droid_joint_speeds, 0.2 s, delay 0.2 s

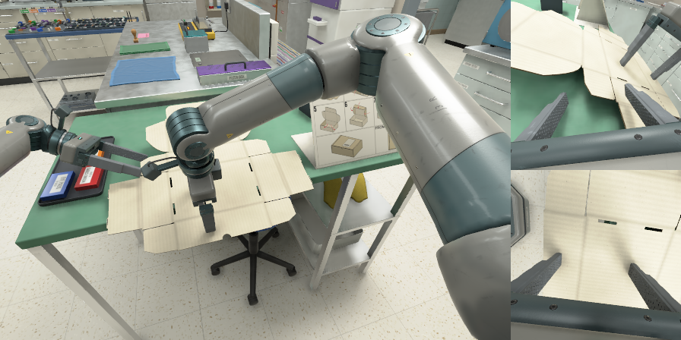R joints 105 20 -110 114 -99 73 7, 580 -36 11, 27 -1 -96, 96 -2 27, 128. L joints 78 26 -78 42 -39 85 -70, 751 116 42, -18 -87 -46, -94 2 33, 108. Torso joints 604. Base. Camera 137 -25 488, 72 -24 -65, -31 -95 0

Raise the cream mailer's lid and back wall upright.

[0.00, 0.00, 0.00, 0.00, 0.00, 0.00, 0.00, 0.00, -0.13, -0.14, 0.12, 0.11, 0.07, -0.27, 0.04, 0.16, 0.000, 0.000, 0.000, 0.00]
